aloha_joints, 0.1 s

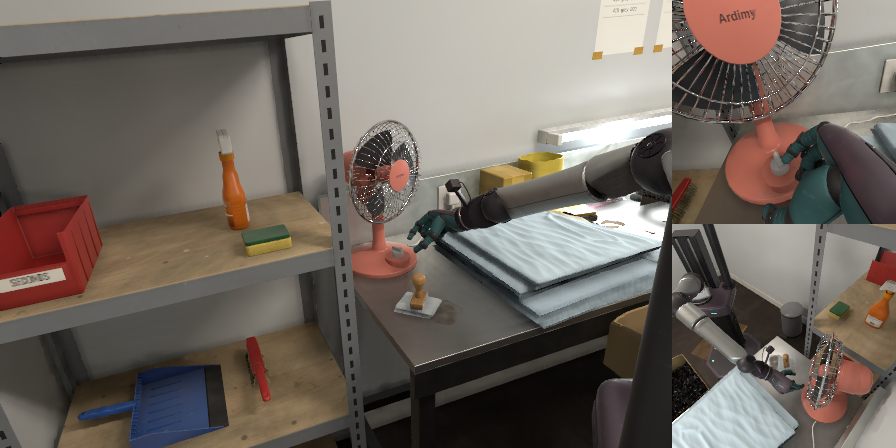R joints -18 71 40 57 29 17 -23, 582 558 900, -34 65 -68, 86 51 6, 32, tips 15 14 124, 15 79 125, 6 43 74, -10 40 66, -21 40 59. Torso joints 655. Camera -401 252 1382, 82 44 -38, 44 -89 -8
[-0.308, 1.247, 0.691, 1.001, 0.514, 0.302, -0.406, 0.33, 0.015, 0.014, 0.124, 0.015, 0.079, 0.125, 0.006, 0.043, 0.074, -0.010, 0.040, 0.066, -0.021, 0.040, 0.059, 0.655]

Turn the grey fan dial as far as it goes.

[-0.394, 1.430, 0.663, 0.621, 0.519, 0.524, -0.342, 0.33, 0.015, 0.014, 0.124, 0.015, 0.080, 0.125, 0.006, 0.043, 0.074, -0.010, 0.040, 0.066, -0.021, 0.040, 0.059, 0.654]
